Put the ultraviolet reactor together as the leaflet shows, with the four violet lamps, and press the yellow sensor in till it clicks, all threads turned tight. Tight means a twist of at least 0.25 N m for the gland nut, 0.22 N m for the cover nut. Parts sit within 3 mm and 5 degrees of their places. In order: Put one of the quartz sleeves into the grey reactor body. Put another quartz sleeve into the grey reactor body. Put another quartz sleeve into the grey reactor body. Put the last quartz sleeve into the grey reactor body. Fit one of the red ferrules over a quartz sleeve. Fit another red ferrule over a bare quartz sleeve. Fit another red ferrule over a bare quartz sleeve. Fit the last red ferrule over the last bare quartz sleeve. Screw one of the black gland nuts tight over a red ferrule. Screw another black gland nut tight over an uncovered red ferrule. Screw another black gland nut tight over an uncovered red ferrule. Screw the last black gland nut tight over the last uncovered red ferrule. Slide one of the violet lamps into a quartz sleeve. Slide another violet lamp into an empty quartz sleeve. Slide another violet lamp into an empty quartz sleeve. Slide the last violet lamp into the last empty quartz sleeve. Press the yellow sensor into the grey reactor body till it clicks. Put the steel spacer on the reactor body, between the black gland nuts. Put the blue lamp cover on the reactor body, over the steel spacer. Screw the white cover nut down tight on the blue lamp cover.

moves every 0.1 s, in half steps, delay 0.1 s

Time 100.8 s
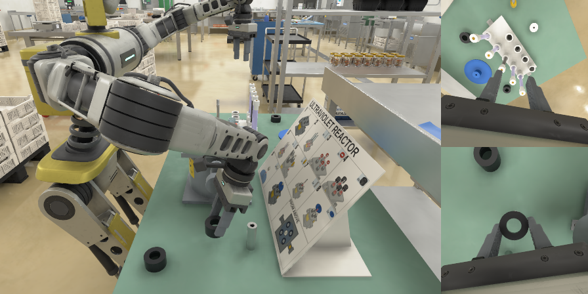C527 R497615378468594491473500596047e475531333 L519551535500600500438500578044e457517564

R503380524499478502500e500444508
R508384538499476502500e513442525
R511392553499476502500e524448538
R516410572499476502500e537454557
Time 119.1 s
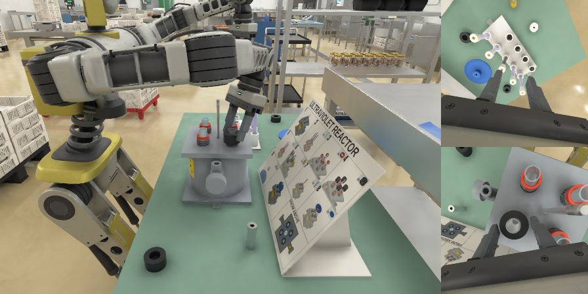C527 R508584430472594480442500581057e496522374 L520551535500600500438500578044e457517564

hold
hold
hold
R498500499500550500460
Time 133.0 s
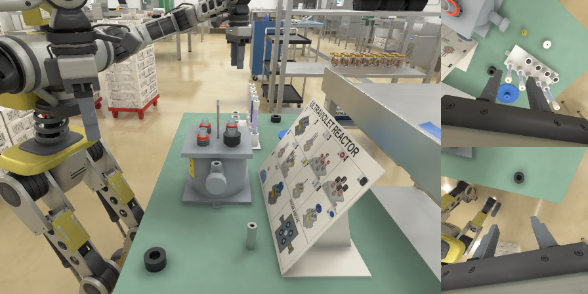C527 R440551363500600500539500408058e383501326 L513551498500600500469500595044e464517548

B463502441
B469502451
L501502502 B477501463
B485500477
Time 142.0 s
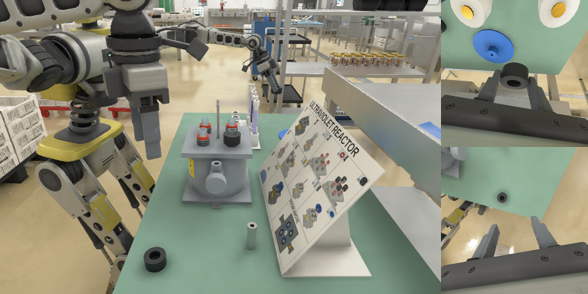C527 R472551348500600500547500412058e401510342 L561586557548587486528500596047e465532583

L461462384500490500500e521480485
R500500500 L457468385499482502500e529480479
L452472388499476502500e541476468
L450476389500470500500
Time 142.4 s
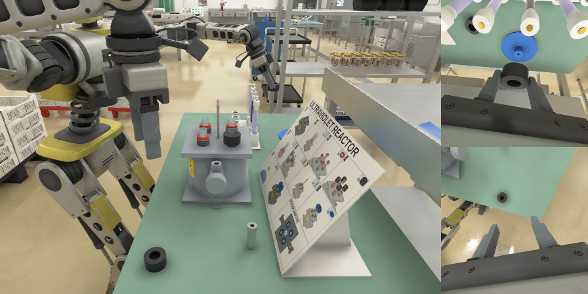C527 R472551348500600500547500412058e401510342 L551575529549587490520500598047e469528580

L445478392498466499500
L438482394498464501500
L433488397499462502500
L428492399499462502500e562462404
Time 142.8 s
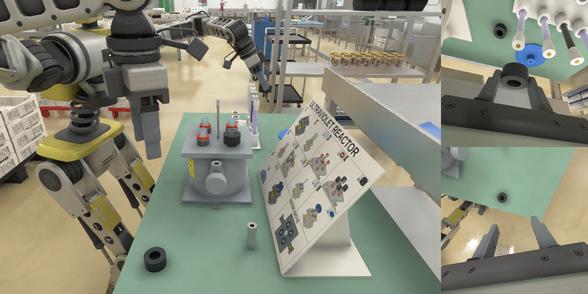C527 R472551348500600500547500412058e401510342 L539570505550586502496500600047e481522569

L423496402499460502500
L417498407500460500500
L414502410500462500500
L412504411498464499500e525468374
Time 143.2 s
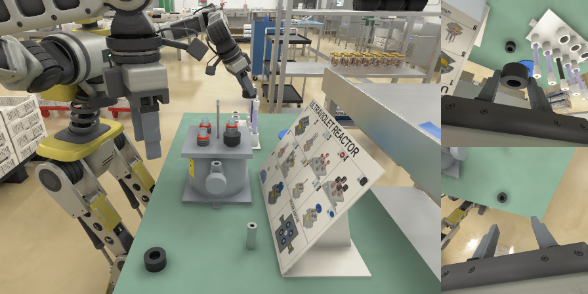C527 R472551348500600500547500412058e401510342 L522569483547587517467500594047e494515545

L408504410498464501500e505450364
L409504412499468502500e486444364
L411506413499472502500e472452369
L422506425498478499500e467464388
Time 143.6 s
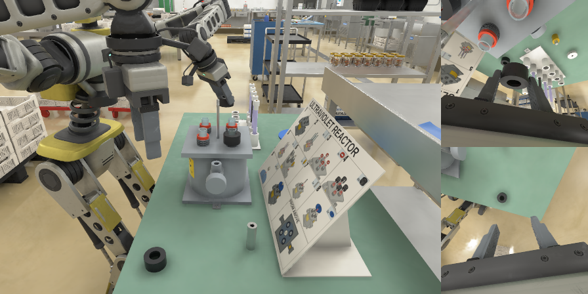C527 R472551348500600500547500412058e401510342 L502570463541587529443500582047e496506516

L440504442500486500500e466472417
L463502464499492502500e477484451
L486500485
L499500498
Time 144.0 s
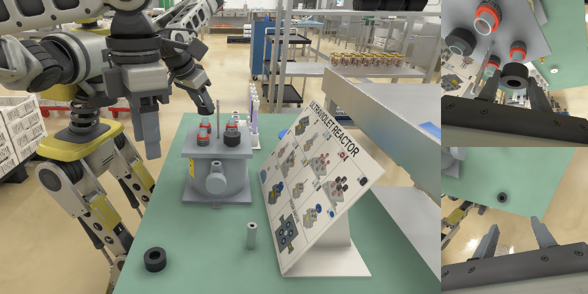C527 R471551348500600500547500412058e401510342 L488571450537586534434499575047e489500497

hold
hold
L501520502
L501538502
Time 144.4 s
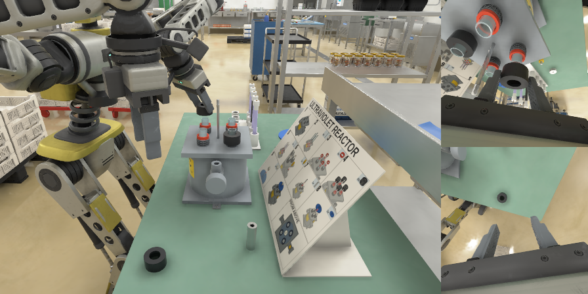C527 R472551348500600500547500412058e401510342 L488571450537587533433500575047e489500496

L502538501
L500532500
L500530500
L500528500
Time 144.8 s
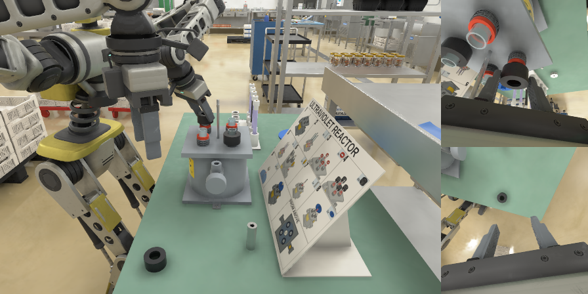C527 R472551348500600500547500412058e401510342 L489578450537587533433500575047e490503495

L500516500
hold
hold
L502500501498546499500
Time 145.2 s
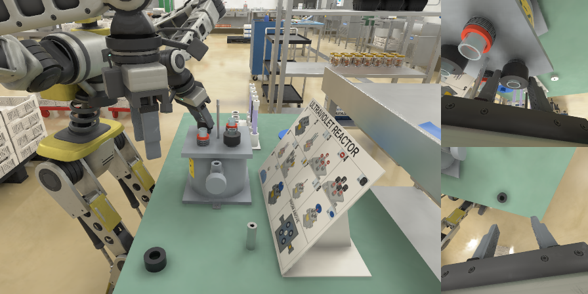C527 R471551348500600500547500412058e401510342 L488582450537587533434500575047e491505494

L502500501498594499500
L502500499500608500500
L502500501500608500500e512486579
L500500500500610500500
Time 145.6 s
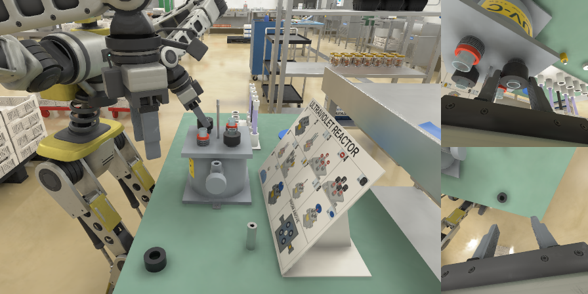C527 R471551348500600500547500412058e401510342 L489582450549587509483500599047e492503502

L500502500500608500500e509500609
L500502500500606500500
L500502500500604500500e491502608
L499500502500590500500e483492585
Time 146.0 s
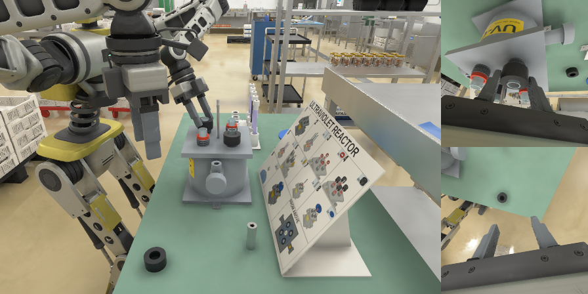C527 R471551348500600500547500412058e401510342 L488582450539587469561500579047e494503525

L499502502500574500500
L499502502500568500500
L499502502500564500500
L499500502500560500500e504532530
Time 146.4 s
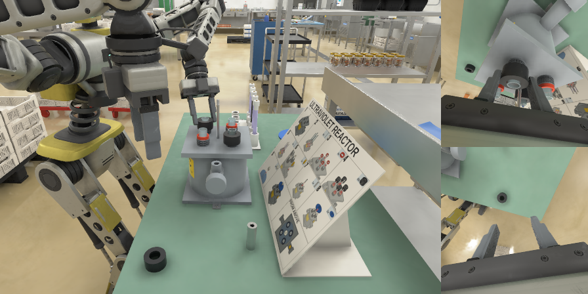C527 R472551348500600500547500412058e401510342 L488582449514587452596500528047e491503540

L499500502500560500500e513562533
L499500502500562500500e517580526
L499500502500570500500e519590512
L501500502500580500500e521592492
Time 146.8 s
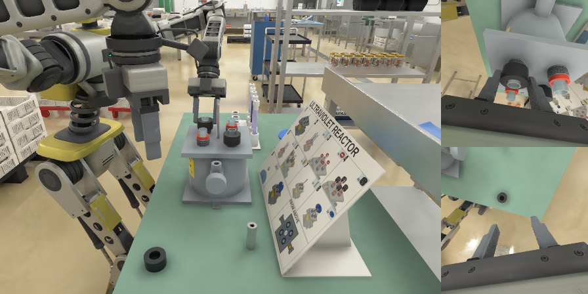C527 R472551348500600500547500412058e401510342 L488583449491587451598500482047e493515546

L501502502500588500500e522578467
L501502502500598500500
L501502502500586500500
L501500502500546500500
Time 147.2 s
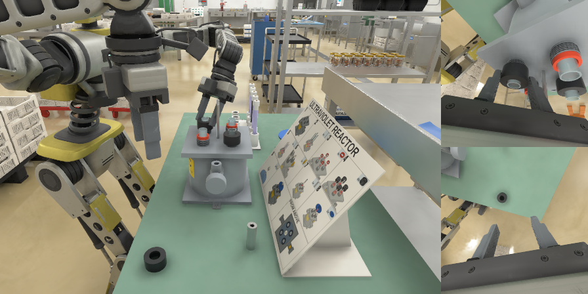C527 R471551348500600500547500412058e401510342 L488583450465586463573500432047e498531539

L501500502501512498500
hold
hold
L502502501501452498510
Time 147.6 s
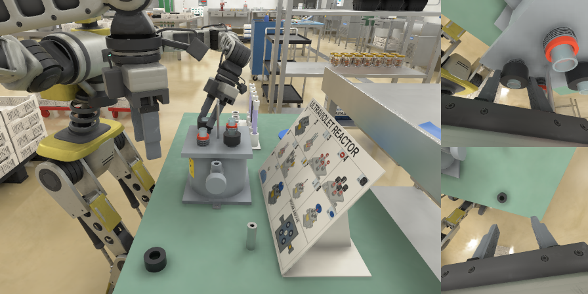C527 R472551348500600500547500412058e401510342 L488583450456586475549500413047e500532534

L504502501501408498500
L502500501500404500500e477448562
L501498498500416500500e478414531
L501498498500422500500e480418513
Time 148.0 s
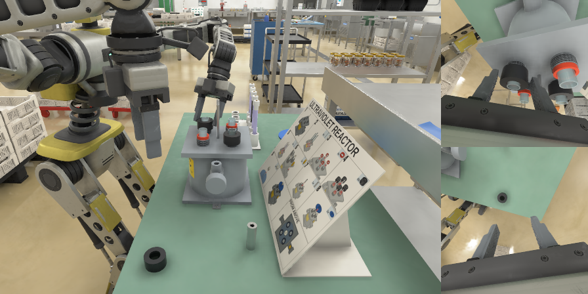C527 R472551348500600500547500412058e401510342 L488583450478587455590500456057e496526545

L500498500500426500500
L500498500500432500500
L500500500499436502500e494456477
L502502501499434502500
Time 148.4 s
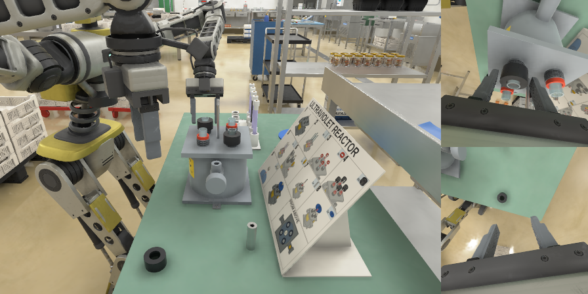C527 R472551348500600500547500412058e401510342 L488583450504587450600500508057e493512545

L502500501500430500500
L502500501500428500500
L501500498500424500500e512490431
L501500498499410502500
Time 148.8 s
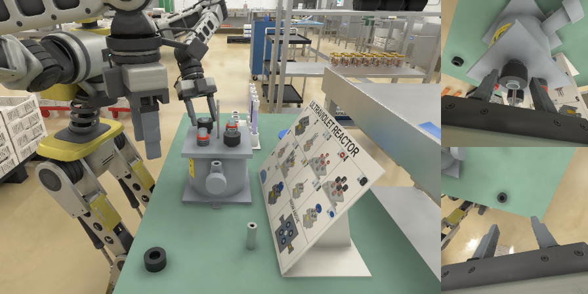C527 R472551348500600500547500412058e401510342 L488583450529587459582500557057e494508537

L502500501499398502500e505488391
L501500502500390500500
L502498501500386500500e491500385
L499500502500384500500
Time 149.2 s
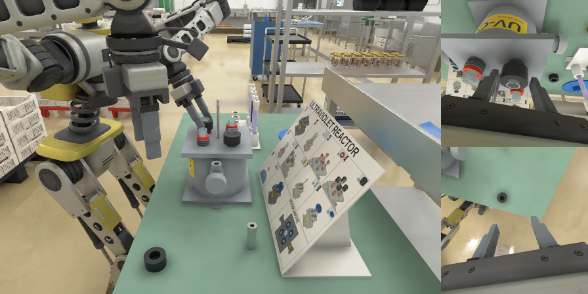C527 R471551348500600500547500412058e401510342 L489583450549587491518500598057e495506515

L499502502500390500500
L498500501500428500500
L498500501500474500500
L500500500
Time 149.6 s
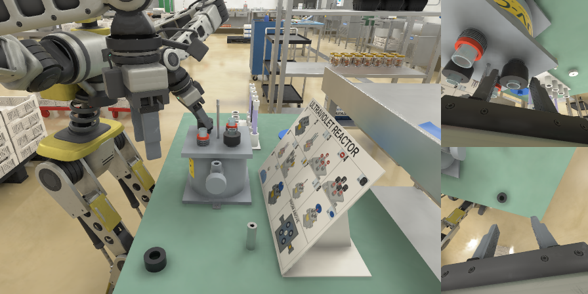C527 R472551348500600500547500412058e401510342 L488583450544587523454500589057e494508498

hold
L502500501500506500460
L502500501500544500460
L502500499500590500460e508482559
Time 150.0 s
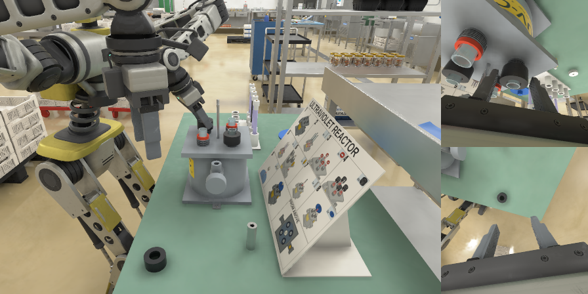C527 R472551348500600500547500412058e401510342 L488583450545587522456500590057e494508498

L502500501500612500490
L500500500500614500490e510494605
L500500500500612500490
L500500500500608500500e498506620
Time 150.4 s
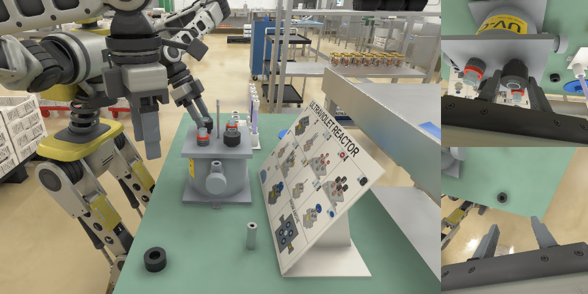C527 R471551348500600500547500412058e401510342 L489583450546587480540500592047e496506515

L500500500500596500500e485494598
L499500502500582500500
L499500502500574500500e485498558
L499500502500568500500
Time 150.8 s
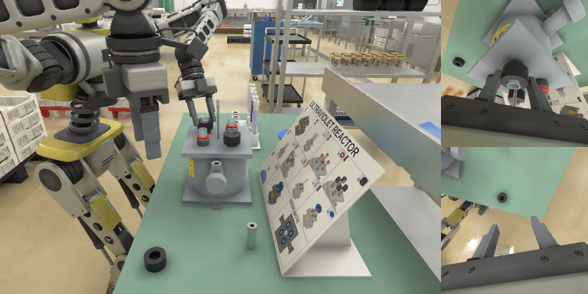C527 R471551348500600500547500412058e401510342 L488583450525587457587500550047e494506537

L499500502500564500500
L499500502500564500500e501528525
L499500502500564500500e511558526
L499500502500568500500e517584520
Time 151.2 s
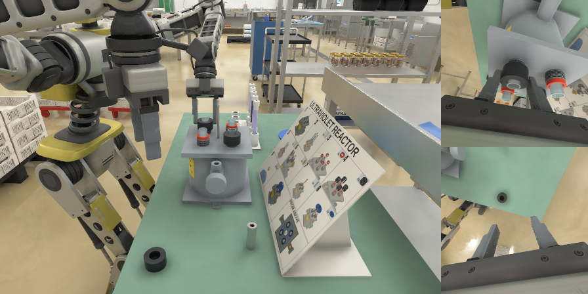C527 R472551348500600500547500412058e401510342 L488583449497587450600500495047e492509544

L499500502500574500500e519594506
L501500502500580500500e520594481
L501502502499594498500e521574456
L501502502498602499500
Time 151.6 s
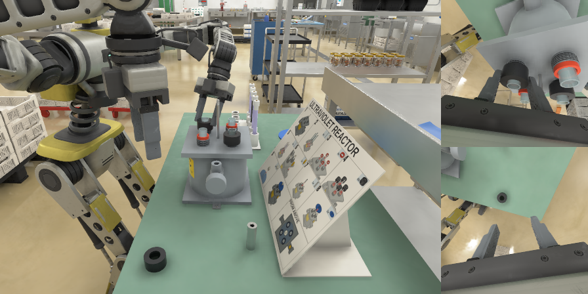C527 R471551348500600500547500412058e401510342 L488583450470587460580501440047e496528544

L501500502498570499500
hold
L502500501501504498500
hold
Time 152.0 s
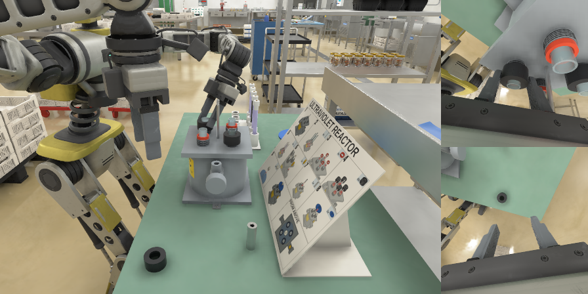C527 R472551348500600500547500412058e401510342 L488583450456586475550500413047e499534535

hold
L502500501501452498511
L502500501501406498500
L502500501500400500500e478466567
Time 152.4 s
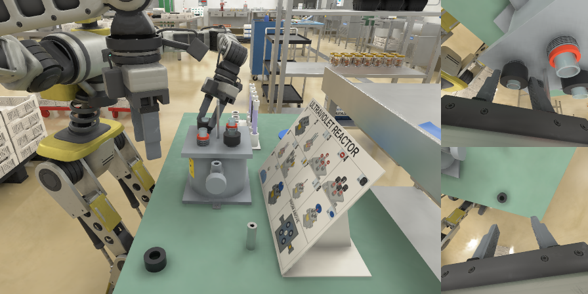C527 R472551348500600500547500412058e401510342 L488583450464587466569500427058e499533538

L501500498500412500500
L501500498500418500500
L500500500500422500500
L500498500500426500500e499470498
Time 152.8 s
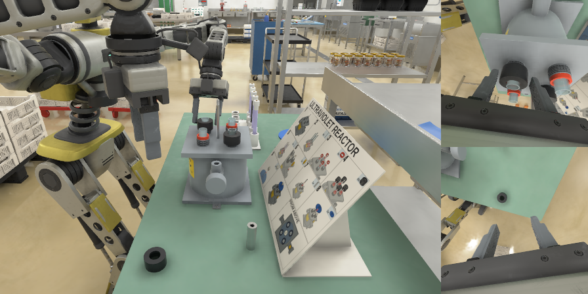C527 R471551348500600500547500412058e401510342 L488583450490587451598500479058e495527548

L500498500499426502500
L500500500499424502500e510480467
L500500500500420500500
L502500501500418500500
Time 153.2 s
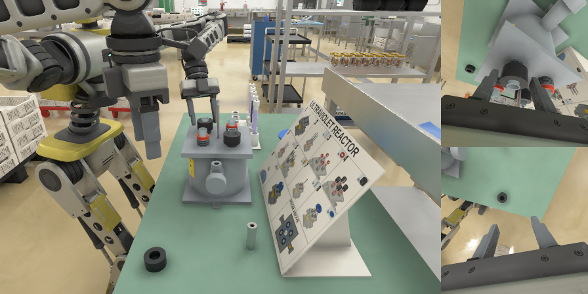C527 R472551348500600500547500412058e401510342 L488583450521587455591500542058e496522544

L502502499500408500500e520492406
L502502499500398500500
L502500501500390500500
L499500502500386500500e497502382
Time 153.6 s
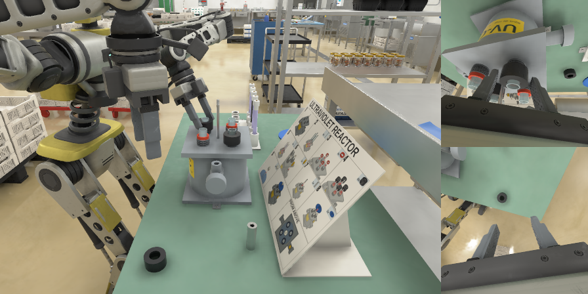C527 R472551348500600500547500412058e401510342 L489583450546587480541500591058e500520525

L499500502500384500500e486490392
L499500502500386500500e477466410
L498500501500424500500e479460446
L498498499500470500500
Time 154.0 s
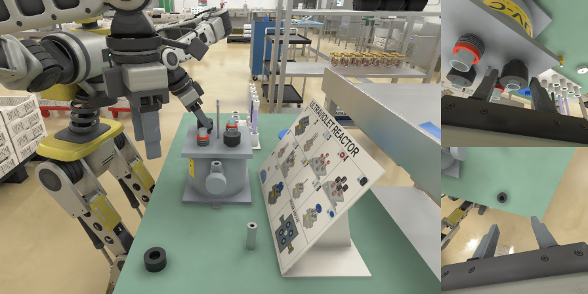C527 R472551348500600500547500412058e401510342 L489583450546587520459500591058e497517502

hold
hold
L502500501500550500460
L502502501500600500460
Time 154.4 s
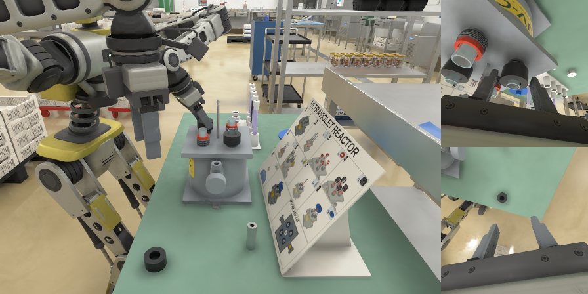C527 R472551348500600500547500412058e401510342 L489583450545587521458500591058e496515499

L500500500498616499460
L500500500500616500490e509490611
L500500500500612500490
L500500500500606500490e493504621
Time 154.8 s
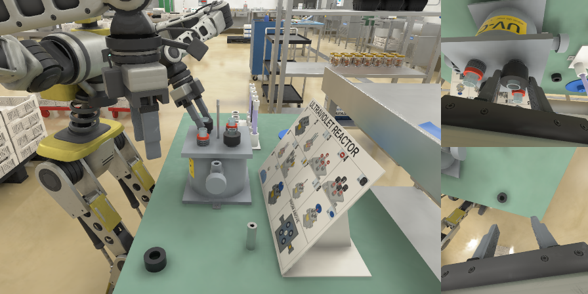C527 R471551348500600500547500412058e401510342 L489583450545587479543500590047e498513517

L499500502500596500500e482496601
L499500502500584500500
L499500502500578500500e482500561
L499500502500574500500
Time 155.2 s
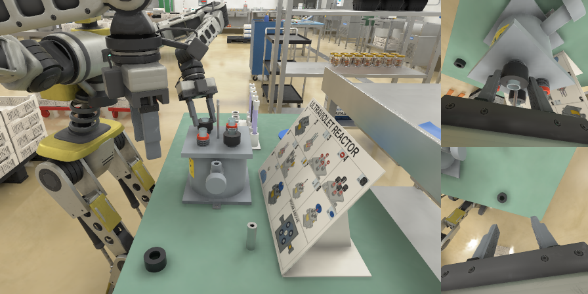C527 R472551348500600500547500412058e401510342 L488583449521587455591500541047e495513539

L499500502500570500500
L499500502500568500500
L499500502500570500500e507548511
L499500502500574500500e514576502
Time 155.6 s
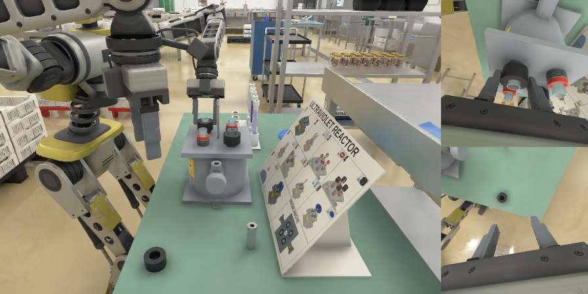C527 R472551348500600500547500412058e401510342 L488583449494587450599500488047e494515546

L501500502500578500500e517586486
L501500502500588500500e520582466
L501500502500602500500
L501500502500586500500
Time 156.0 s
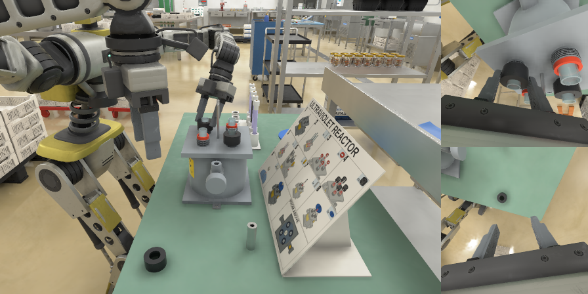C527 R472551348500600500547500412058e401511342 L488583450465587464572500431047e497533543

L501500502500542500500
hold
hold
hold
L504500501501452498510
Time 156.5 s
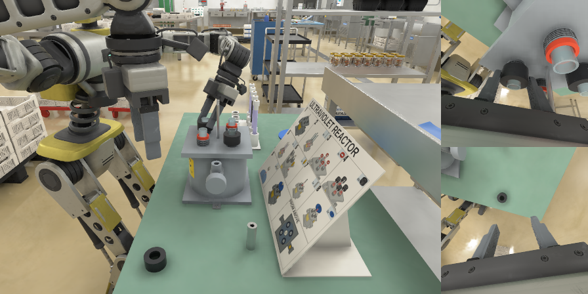C527 R471551348500600500547500412058e401510342 L488583450456586475549500413047e500536534

L504500501501406498500
L504500501500400500500e479470563
L501500498499412502500
L500500500499418502500
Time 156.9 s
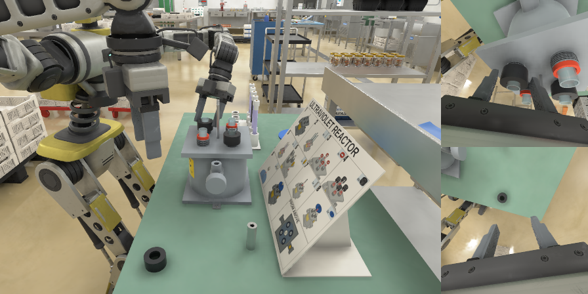C527 R472551348500600500547500412058e401510342 L488583450475587457586500450057e496532545

L500498500500420500500
L500498500500424500500e500472494
L500500500499424502500
L500502500499420502500
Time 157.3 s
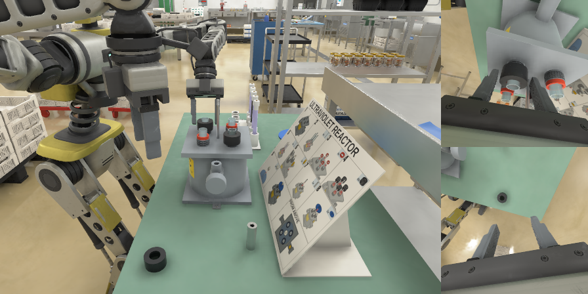C527 R472551348500600500547500412058e401510342 L488583450504587450600500508057e495526548

L500500500500418500500e518488445
L502500499500414500500
L502500499500404500500
L500500500500396500500e516494384
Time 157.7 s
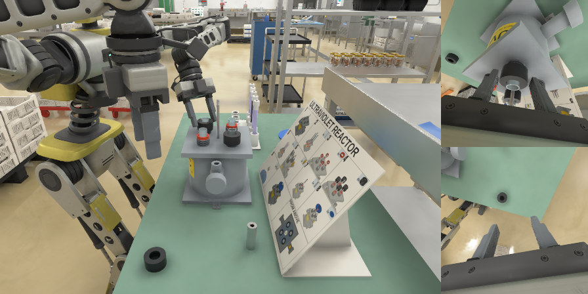C527 R472551348500600500547500412058e401510342 L488583450529587459582500557057e498524537

L502500501500390500500
L501500502500386500500e495496384
L499500502500384500500e481460394
L498500501500392500500e470438410
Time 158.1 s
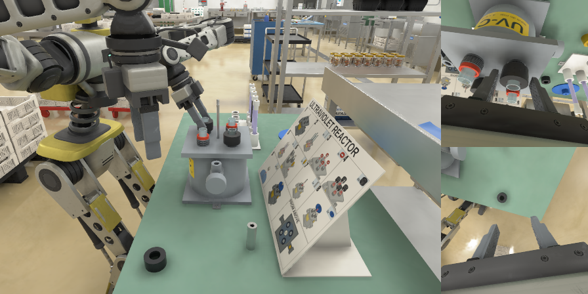C527 R471551348500600500547500412058e401510342 L489584450549587492516500599057e500524511

L498498501500432500500e479456452
L500498500500476500500
hold
hold
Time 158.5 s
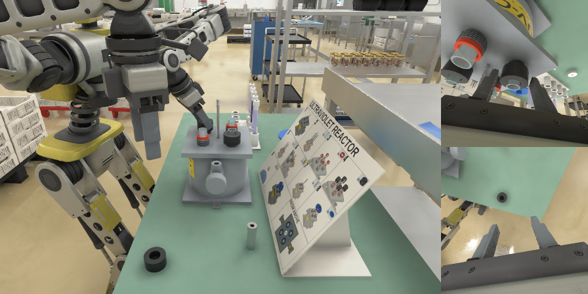C527 R471551348500600500547500412058e401510342 L489583450545586523454500589057e496515499

L500502500500550500460
L502502501499600502460
L502500501498616501460
L500500500498614499490e507490609
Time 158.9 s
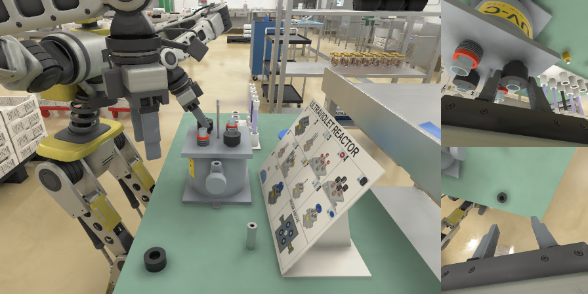C527 R471551348500600500547500412058e401510342 L489584450549587506489500599046e497514506

L500500500498610499490
L500500500500606500490e493502621
L500500500500596500500e483494599
L499500502500584500500
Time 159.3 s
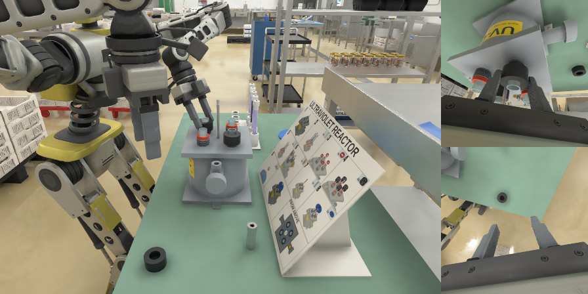C527 R471551348500600500547500412058e401510342 L488584450537587466568500574046e497513530

L499500502500578500500
L499500502500572500500e486500542
L499500502500568500500
L499500502500566500500
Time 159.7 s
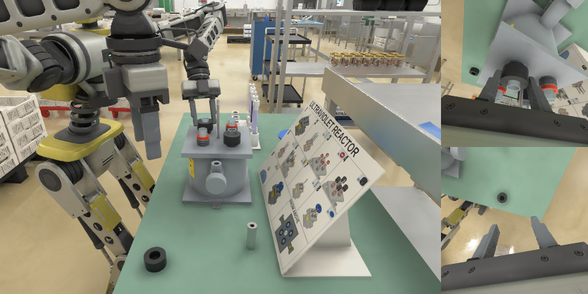C527 R472551348500600500547500412058e401510342 L488584449511587451598500522046e494513544

L501500502500568500500e506546514
L501500502500572500500e514580508
L501500502500578500500e517590491
L501500502500586500500e520582468
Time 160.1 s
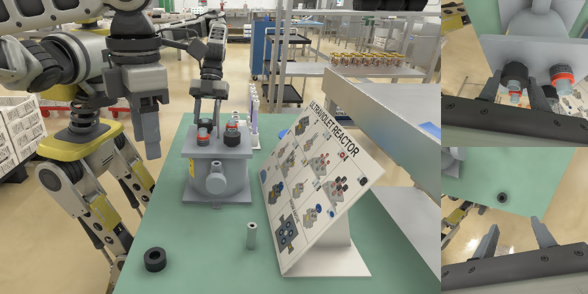C527 R472551348500600500547500412058e401510342 L488584449484587452595500469046e495523547

L501500502500600500500
L501500502500588500500
L501500502500546500500
hold
